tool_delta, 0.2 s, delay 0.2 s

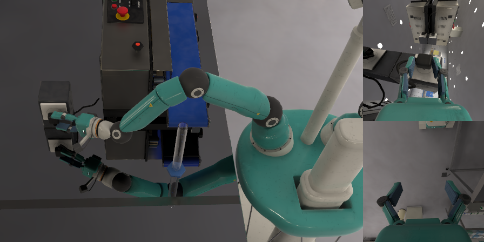R 769 1080 1517, 0 100 0, -100 0 -7, 96. L -293 1278 973, -92 23 31, -21 -97 10, 41. Camera 1380, 7 78 62, 100 -9 0

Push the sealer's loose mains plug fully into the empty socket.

R499500500 L493501503500499500491
